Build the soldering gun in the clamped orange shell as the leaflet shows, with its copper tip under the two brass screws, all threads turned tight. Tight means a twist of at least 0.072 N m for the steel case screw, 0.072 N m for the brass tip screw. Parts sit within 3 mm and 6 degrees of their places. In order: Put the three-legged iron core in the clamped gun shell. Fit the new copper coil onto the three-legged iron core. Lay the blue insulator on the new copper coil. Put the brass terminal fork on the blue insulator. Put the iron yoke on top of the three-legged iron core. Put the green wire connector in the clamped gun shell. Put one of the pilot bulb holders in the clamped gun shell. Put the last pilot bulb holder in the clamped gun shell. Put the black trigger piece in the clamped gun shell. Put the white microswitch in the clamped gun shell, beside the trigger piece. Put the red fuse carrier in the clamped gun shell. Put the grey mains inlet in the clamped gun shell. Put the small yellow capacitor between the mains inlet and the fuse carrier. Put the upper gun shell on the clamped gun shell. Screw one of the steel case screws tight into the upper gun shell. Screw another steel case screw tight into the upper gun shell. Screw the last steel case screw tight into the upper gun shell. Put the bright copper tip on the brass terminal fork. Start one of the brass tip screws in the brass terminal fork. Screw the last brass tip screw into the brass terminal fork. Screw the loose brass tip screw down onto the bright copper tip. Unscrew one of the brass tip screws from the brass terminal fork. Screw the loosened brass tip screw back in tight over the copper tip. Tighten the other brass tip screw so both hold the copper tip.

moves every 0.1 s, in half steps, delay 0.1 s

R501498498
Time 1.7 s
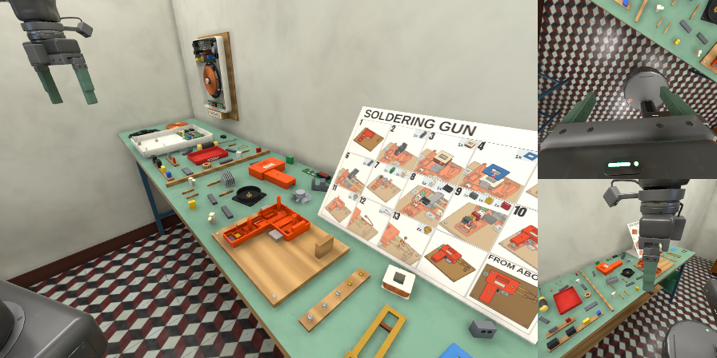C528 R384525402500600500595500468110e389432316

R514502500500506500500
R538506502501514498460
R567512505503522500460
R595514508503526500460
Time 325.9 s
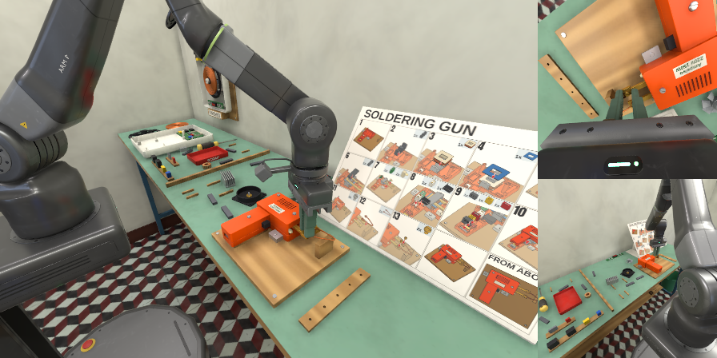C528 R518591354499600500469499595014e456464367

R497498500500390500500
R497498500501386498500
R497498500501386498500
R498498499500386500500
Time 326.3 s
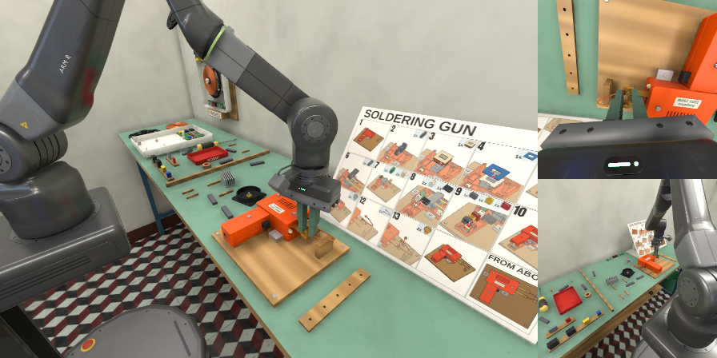C528 R518591354500600500411500545014e456464367

R497498500500386500500
R497498500500386500500
R497498500500386500500
R497498500500386500500
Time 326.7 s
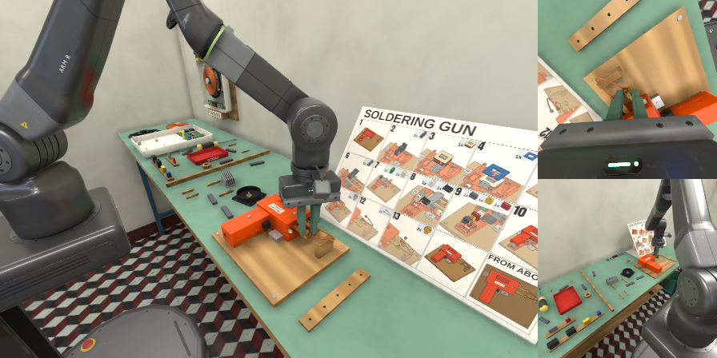C528 R518591353500600500407500464014e456464367

R497498500500386500500
R497498500500386500500
R497498500500386500500
R498498499500386500500
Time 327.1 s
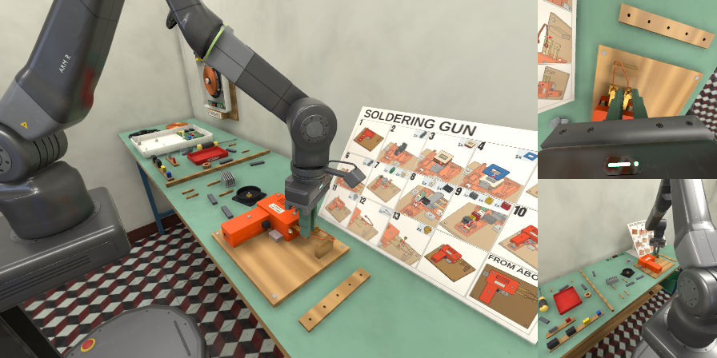C528 R518591354500600500464500407014e456464368

R498498499500386500500
R497498500500386500500
R497498500500386500500
R497498500500386500500
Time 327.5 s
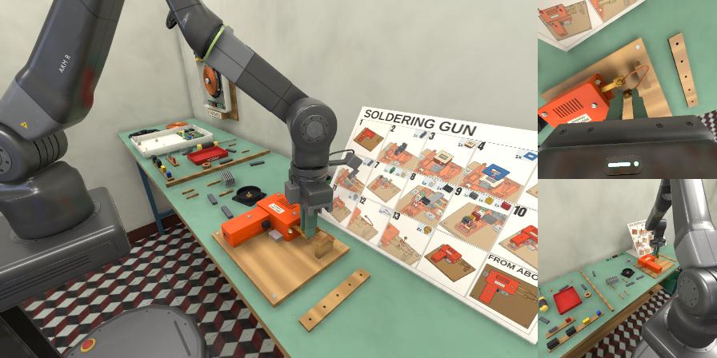C528 R518591353500600500546500411014e456464367

R497498500500388500500
R497498500500386500500
R497498500501386498500
R499498502501386498500
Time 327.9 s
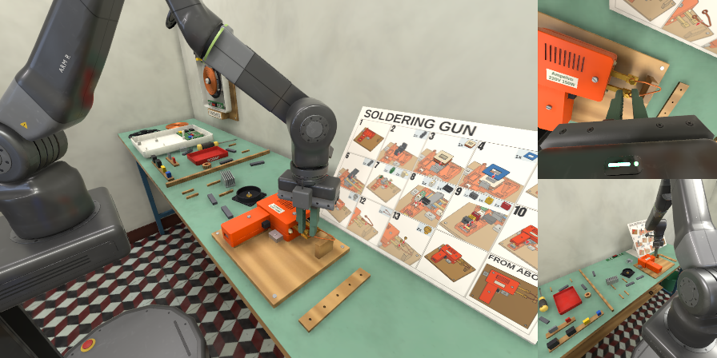C528 R518591353500600500597500474014e456464367

R497498500500386500500
R497498500500386500500
R497498500500386500500
R498498499500386500500
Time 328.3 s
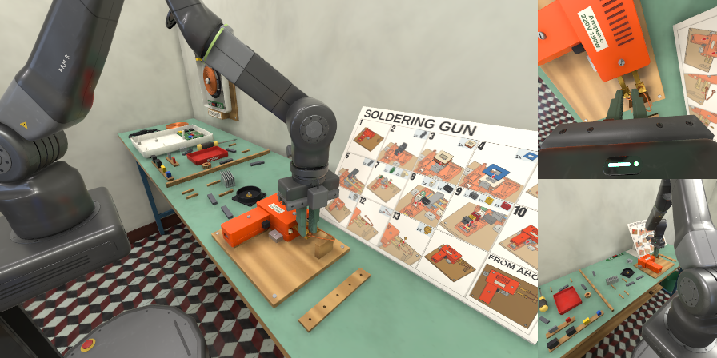C528 R518591354500600500584500554014e456464367

R497498500500386500500
R497498500500394500486
R497496500501434498500
R497496500501480498500
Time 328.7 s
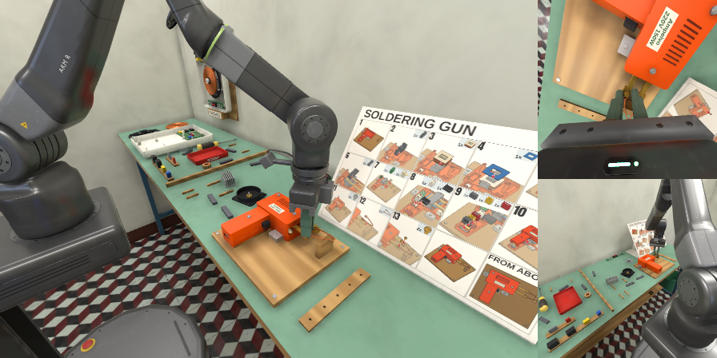C528 R518591354499600500522500598014e456464367

R497498500500514500500
R499498502500536500500
R499498502500568500500
R497498500500596500500
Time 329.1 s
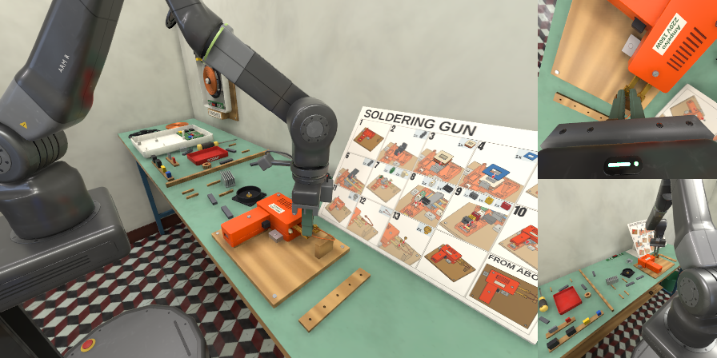C528 R518590353500600501536499593008e456464367

R497498500500608500500
R497498500500610500500
R497498500500610500500
R497498500500612500500
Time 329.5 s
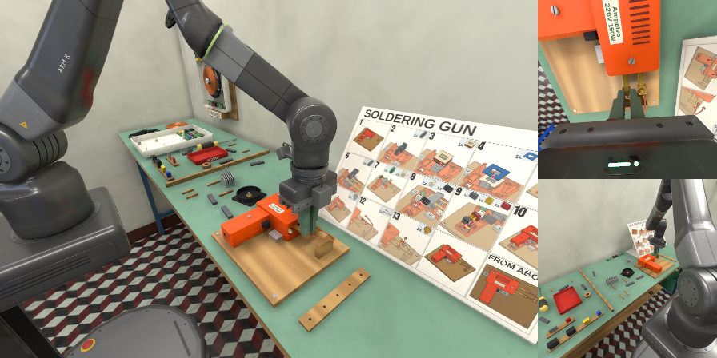C528 R518590353500600500591500540008e456464367

R497498500500612500500
R499498502500610500500
R499498502500610500500
R497498500500612500500
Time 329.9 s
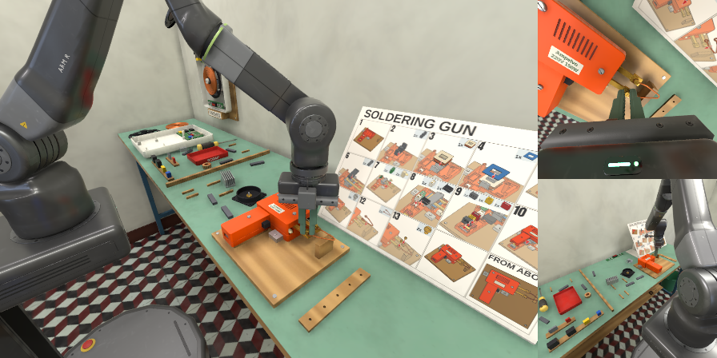C528 R518590354500600500592500461008e456464367

R497498500500612500500
R497498500500610500500
R497498500500610500500
R498498499500612500500
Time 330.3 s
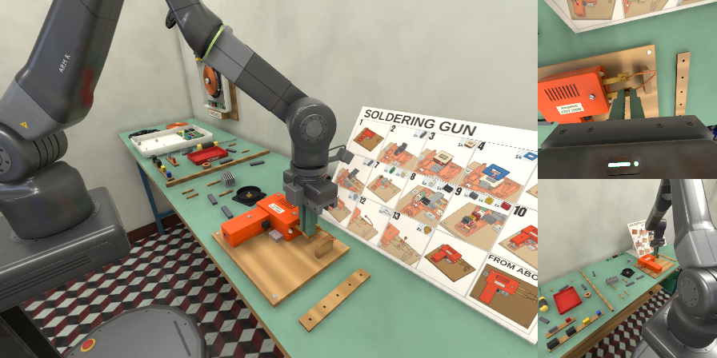C528 R518591354500600500535500406008e456464368

R498498499500612500500
R498498499500610500500
R497498500501610498500
R498498499501612498500
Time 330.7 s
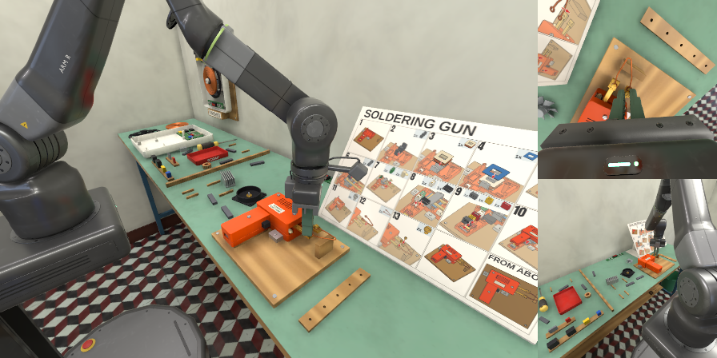C528 R518591354499600500456500410008e456464367

R498498499500612500500
R498498499500610500500
R497498500498610499500
R497498500498612499500
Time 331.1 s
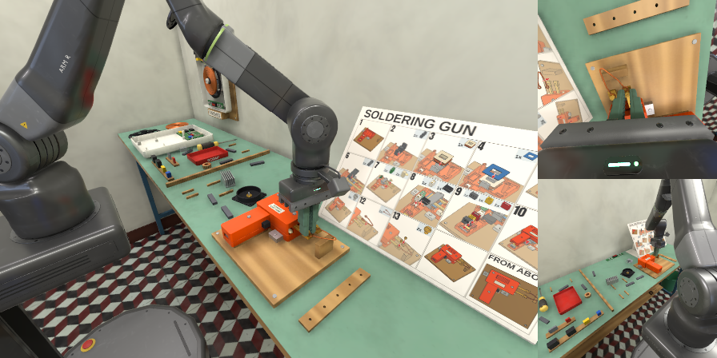C528 R518591354499600500404500471008e456464367

R497498500500612500500
R498498499500610500500
R498498499500610500500
R497498500498610499500
